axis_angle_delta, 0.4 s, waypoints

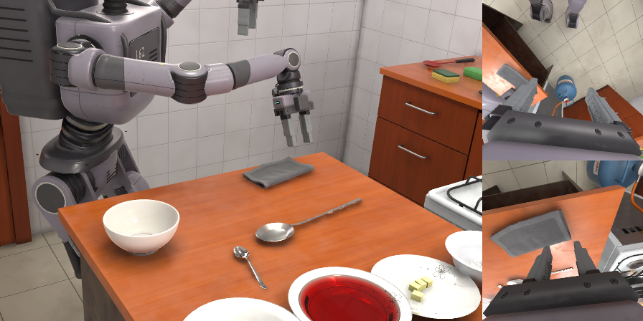R 602 -76 81, 29 -24 -93, 69 72 3, 44. L 404 120 323, 0 0 -100, 0 100 0, 94. Camera 747 -1525 650, -19 90 -40, 97 22 5

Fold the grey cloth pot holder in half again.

right position: 1.1 0.3 0.0; rotation: -0.50 0.33 0.80 9.6
left position: 0.0 0.0 -0.1; rotation: -0.30 0.76 0.57 0.1
